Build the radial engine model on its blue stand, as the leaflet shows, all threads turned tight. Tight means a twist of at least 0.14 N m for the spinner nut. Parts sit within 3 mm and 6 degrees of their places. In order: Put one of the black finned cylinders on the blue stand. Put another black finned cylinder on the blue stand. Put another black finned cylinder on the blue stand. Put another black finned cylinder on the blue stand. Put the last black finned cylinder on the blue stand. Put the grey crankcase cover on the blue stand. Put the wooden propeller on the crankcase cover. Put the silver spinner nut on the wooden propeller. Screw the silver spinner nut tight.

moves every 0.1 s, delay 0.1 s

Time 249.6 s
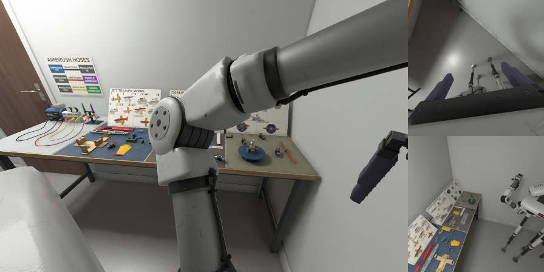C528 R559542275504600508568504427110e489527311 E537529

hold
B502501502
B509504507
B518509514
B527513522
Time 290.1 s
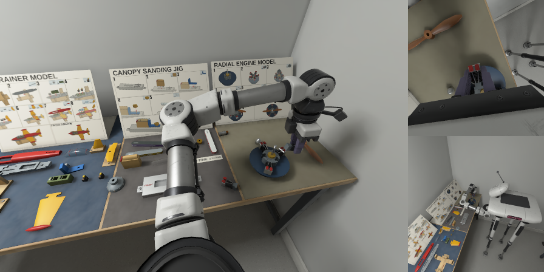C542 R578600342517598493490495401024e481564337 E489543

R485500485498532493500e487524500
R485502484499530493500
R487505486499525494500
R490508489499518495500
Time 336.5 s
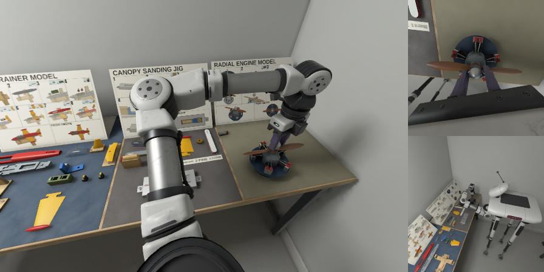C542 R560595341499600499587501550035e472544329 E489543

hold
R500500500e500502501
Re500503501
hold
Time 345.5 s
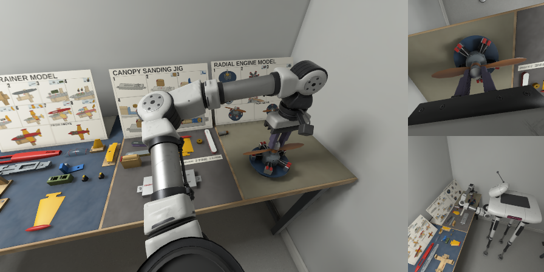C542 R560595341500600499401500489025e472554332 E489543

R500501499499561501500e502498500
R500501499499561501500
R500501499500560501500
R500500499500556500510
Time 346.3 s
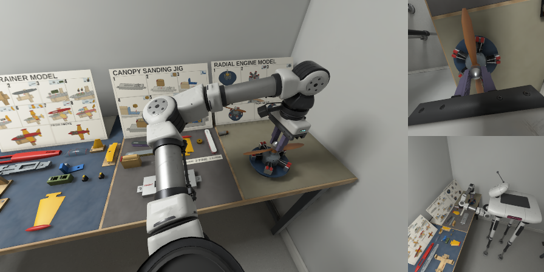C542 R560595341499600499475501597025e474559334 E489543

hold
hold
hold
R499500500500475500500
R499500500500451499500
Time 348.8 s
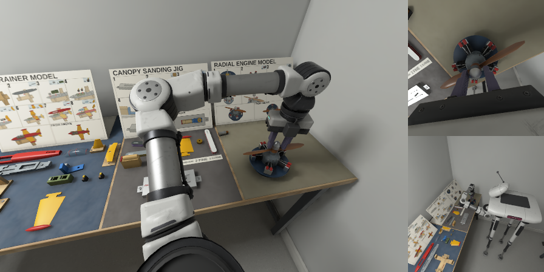C542 R560595341499600500599501488035e471545329 E489543

R500500501501440500500e501497499
R500500501501439500500e501500500
R500500501500439500500e501500500
R500500501500444500466
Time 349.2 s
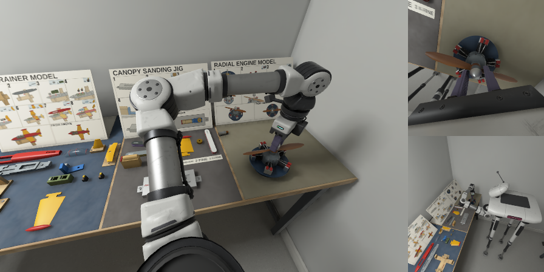C542 R560595341499600500564501577035e472545329 E489543

R500500500500465500500
R500499500500487500500
hold
R500500500500504500500
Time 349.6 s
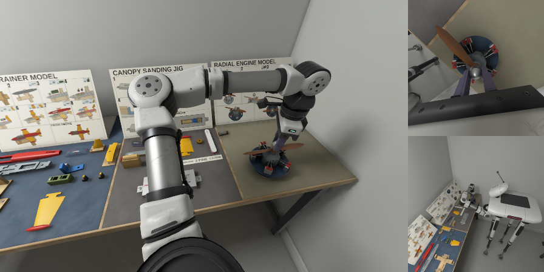C542 R560595341498600499526501596026e472542328 E489543

R500500500500524500500
R500500499500547500500e500519508
R500500499500558500500
R500500499499560500500
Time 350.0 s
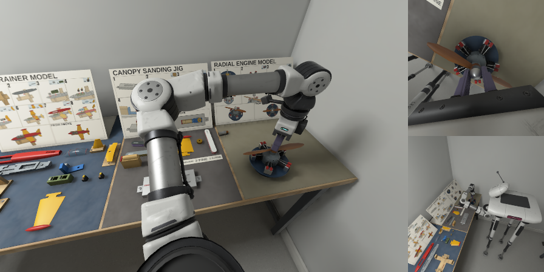C542 R560595341499600500566501575026e472546329 E489543

R500500499499561500500
R500500499500561500500
R500500500500560500500e500506502
R500500500500560500500
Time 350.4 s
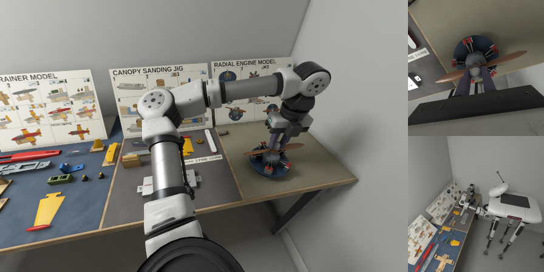C542 R560595341499600500600501496025e472553332 E489543

R500500500500561500500e498499499
R500500499500561500500e499499499
R500500499500560500500e499498499
R500500499499560500500e500499500
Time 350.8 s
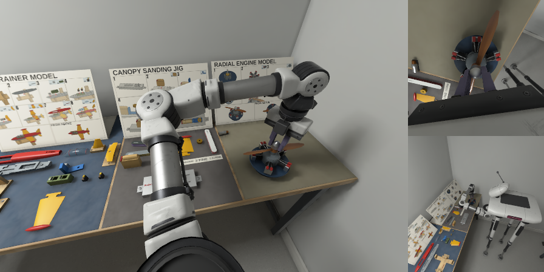C542 R560595341500600500560500420025e472554332 E489543

R500500499499561501500
R500500499500561501500e500500500
R500500499500561500500
R500500499499561500500e499495498
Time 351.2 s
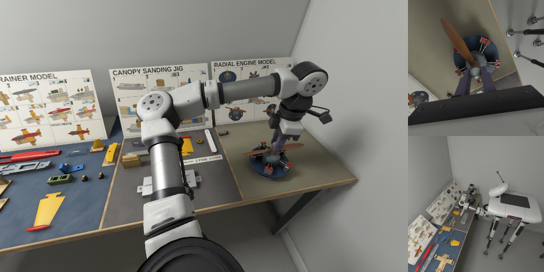C543 R559595341500600500476500403025e471555332 E489543

R500500499499561501500
R500500498499560501500e500496499
R500500498499560500500e501499500
R500500498499561500500e501502501
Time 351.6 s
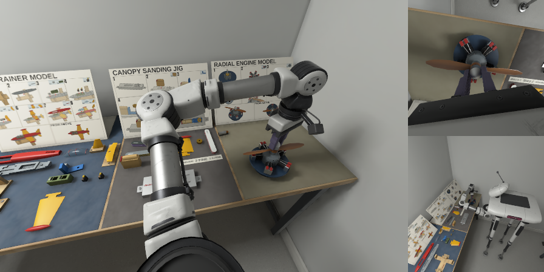C543 R560595341500600499410500457025e471554332 E489543

R500500498499561501500e502498500
R500500498499561501500
R500500498500561501500e501496499
R499500499500561501500
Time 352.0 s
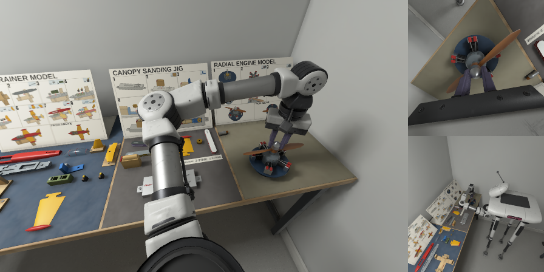C542 R560595342500600499410501543025e472555333 E489543

R499500499500560501500
R499500499499556501510
R499500499500536501500
R499500499500514501500
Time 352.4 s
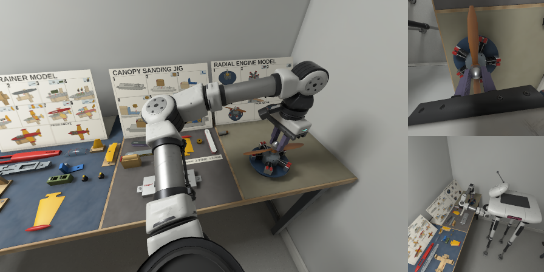C542 R560595341500600499470501595025e473558334 E489543

hold
hold
hold
hold
R500500500500476500500
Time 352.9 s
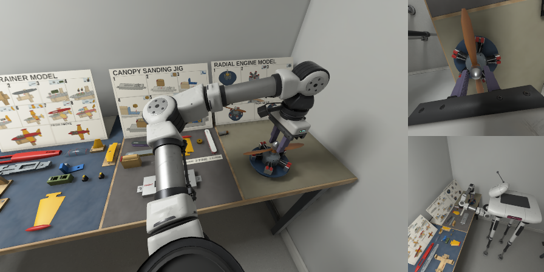C542 R560595341499600499475501597035e473559334 E489543

R499500501500453500500e496484495
R499500501500444500500
R499500500500443500500
R500500499500443500500
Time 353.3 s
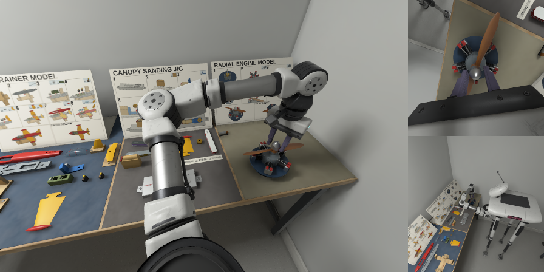C542 R560595341499600498422500563035e472554333 E489543

R500500499501443500500
R500499500501443500500
R499500500500443499500e498492496
R500500500500443499500e498497498
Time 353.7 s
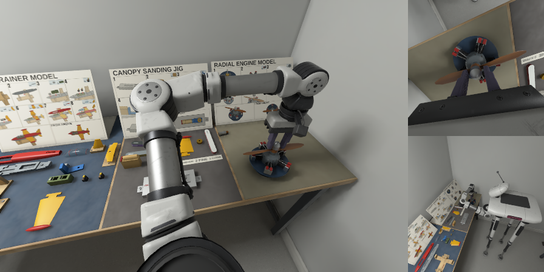C542 R560595341499600499401499484035e471546330 E489543

R500500499500443499500e499499499
R500499499500443500500e500498499
R500500500500443500500e500502501
R500500500500443500500e500500500
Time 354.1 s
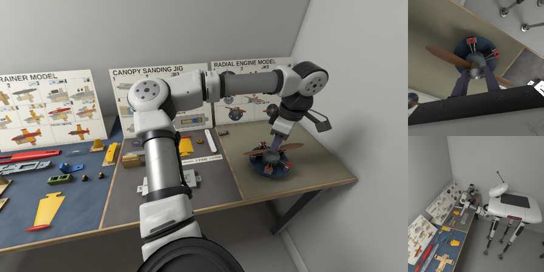C542 R560595341500600499446499416035e471545329 E489543

R501500500500443500500e500501501
R501500499500443500500e500500500
R501500500500443500500e500502501
R500500500501443500500e500501500
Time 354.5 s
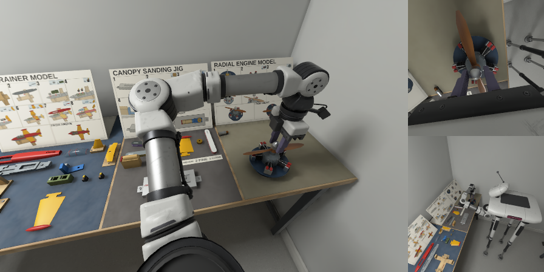C542 R560595341500600499516499401035e471546329 E489543

R500500500501443500500e500497499
R500500500500443500500e500499500
R500500500500447500465
R501500500500466500500
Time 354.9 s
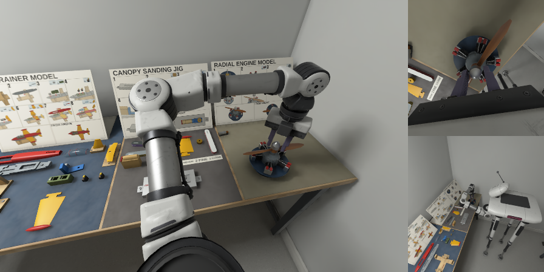C542 R560595341499600500589500454035e471545329 E489543

hold
R501500500500498499500
hold
hold
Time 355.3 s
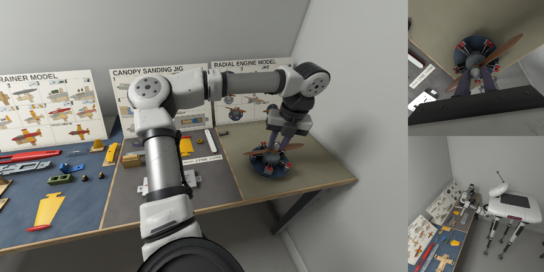C542 R560595341499600500596501474026e471543328 E489543

R501500500500522500500
R501500500500544500500e500520508
R501500500500554500500
R501500500500555499500
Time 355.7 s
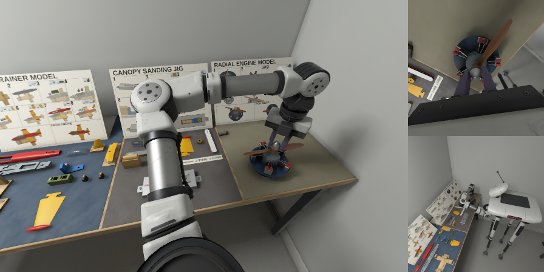C542 R560595341499600500579501438026e471547330 E489543

R501500499499555500500
R501500499499555500500
R501500499499555500500e499504501
R501500499499555500500
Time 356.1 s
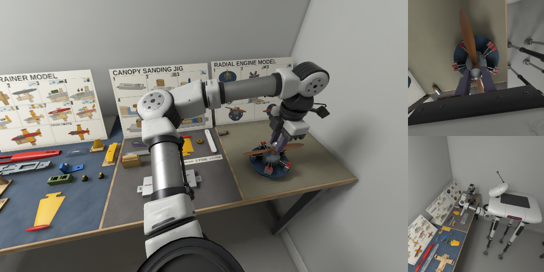C542 R560595341500600500511500401025e472554332 E489543

R501500499499555500500e501506502
R501500499499552500500e499497499
R501500499499540500500
R501500499500527500500
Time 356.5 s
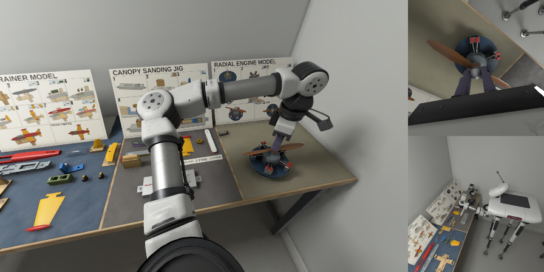C542 R560595341500600500440500420025e472554332 E489543

R501500499500520500500
R501500499499519500500
R501500499499519500500
R501500499500518500500e500496499
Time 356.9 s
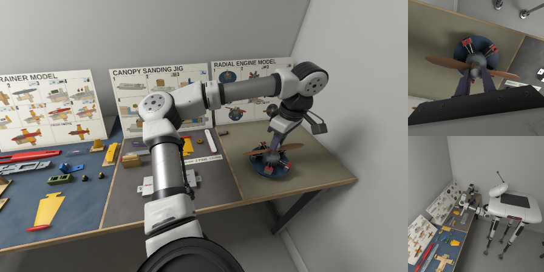C542 R560595341500600499419500441025e472555333 E489543

R501500499500518500500e500490497
R501500499499519500500
R501500499499519500500
R501500499500518500500
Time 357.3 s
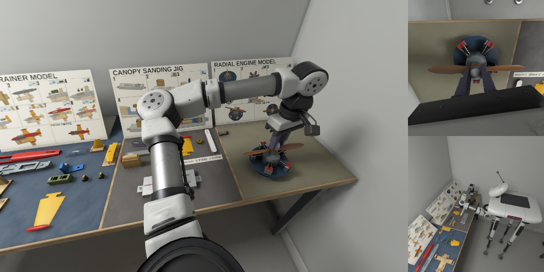C542 R560595341500600499407500464025e472554332 E489543

R501500499500518500500
R501500499499519500500
R501500499499519500500e501502501
R501500499500518500500e500493498
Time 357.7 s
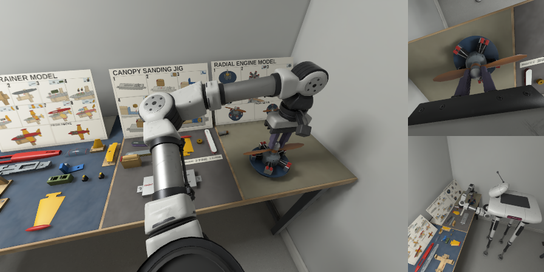C542 R560595341500600499401500489025e472556333 E489543

R501500499500518500500e498488496
R501500499500519500500
R501500499500519500500
R501500499499518500500
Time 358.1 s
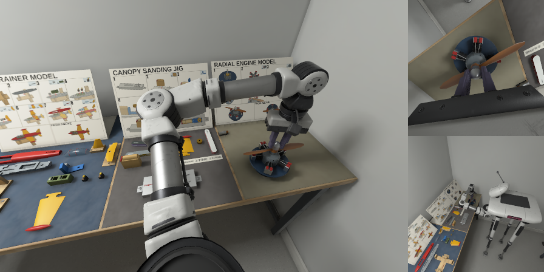C542 R560595341500600499401500515025e472553332 E489543

R501500499499514500500
R500500500500496500500
hold
hold
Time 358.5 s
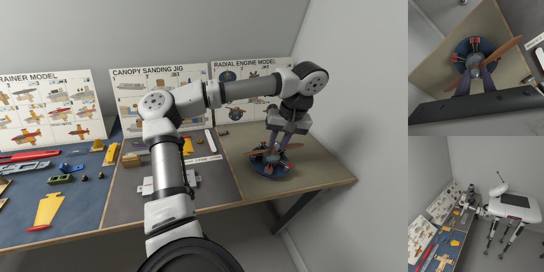C542 R560595341499600499402500521025e472554333 E489543

hold
hold
R500500500500506500500
R500500500500511500500
R500500500500509500500
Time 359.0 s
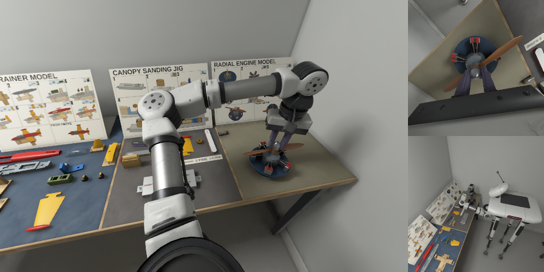C542 R560595341499600499403500526025e472554333 E489543

hold
R500500500500502500500
hold
hold
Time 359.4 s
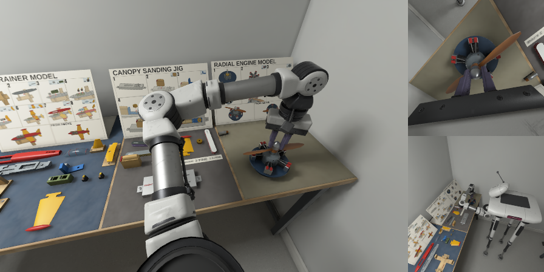C542 R560595341499600499405500531025e472555333 E489543

R500500500500501500526
hold
hold
hold
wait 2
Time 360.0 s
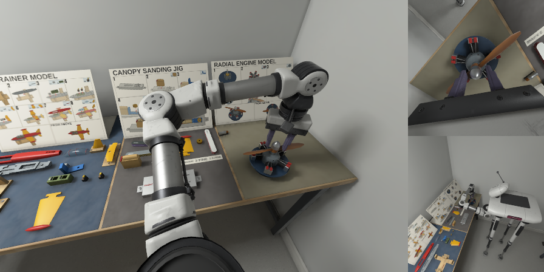C542 R560595341499600499405500531049e472555333 E489543

R500498500
R500490500
R500480500501500500500
R501469501504500497500
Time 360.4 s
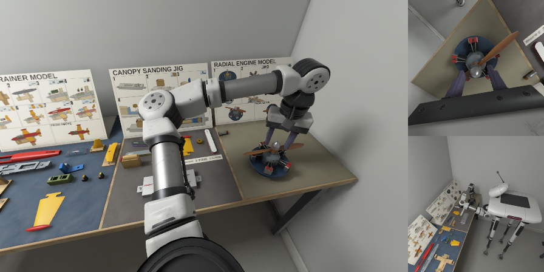C542 R560592341499600499405500532051e472554333 E489543

R503460503508500494500
R505457507513500491500
R507459510516500489500
R507464511515500490500
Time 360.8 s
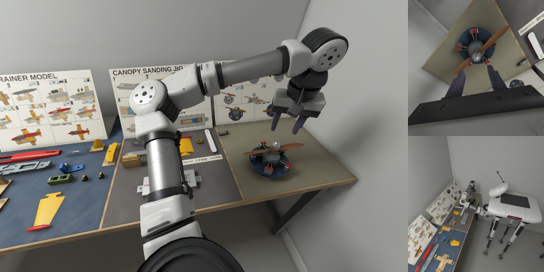C542 R562576343509599513405505532051e471547330 E489543

R507470510511500493500
R505478508507500496500
R504486505
R502493502501500499500
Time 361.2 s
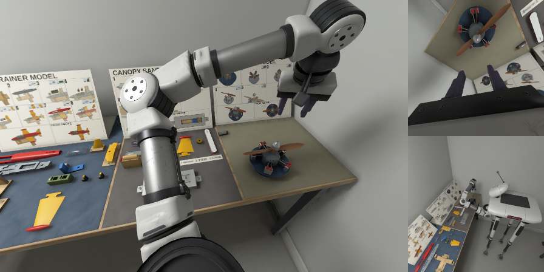C542 R564565347518595527406509533051e469542327 E489543

hold
hold
hold
hold
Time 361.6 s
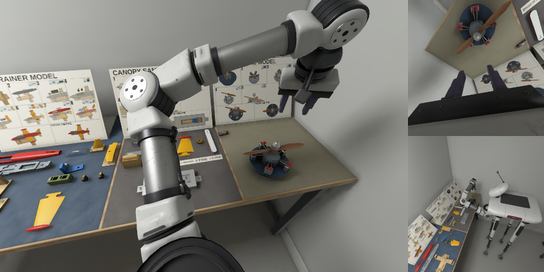C542 R564564347519594527406509533051e469541327 E489543

hold
hold
hold
hold
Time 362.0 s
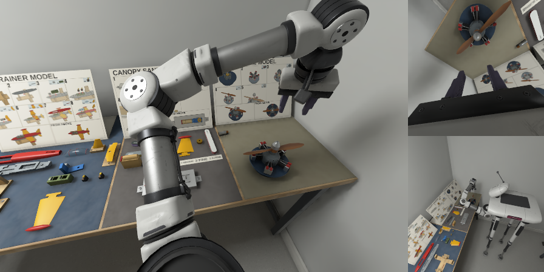C542 R564564347519594527406509533051e469541327 E489543

hold
hold
hold
hold
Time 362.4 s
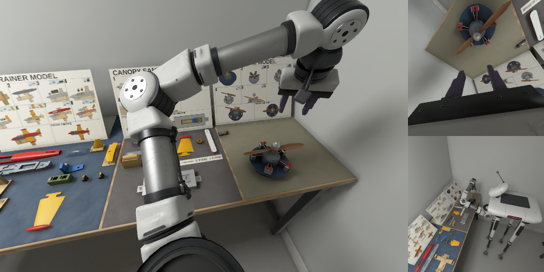C542 R564564347519594527406509533051e469541327 E489543

done
